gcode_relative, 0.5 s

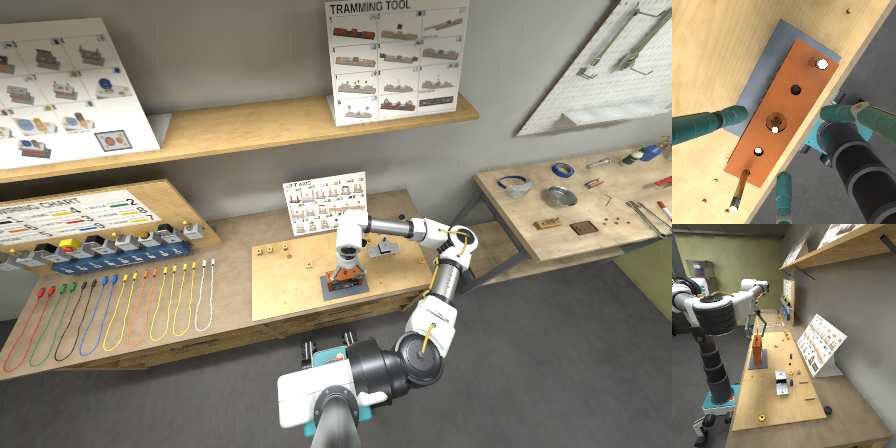R 363 -128 192, 0 0 -100, -100 1 0, 77, tips 0 -45 199, 39 22 199, -39 22 199. Base. Camera 50 -23 1087, 53 -11 -84, -21 -98 0

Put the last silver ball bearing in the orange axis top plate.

G91 G1 X-0.1 Y-0.1 Z35.2 A0.0 B0.0 C0.0 S76.9
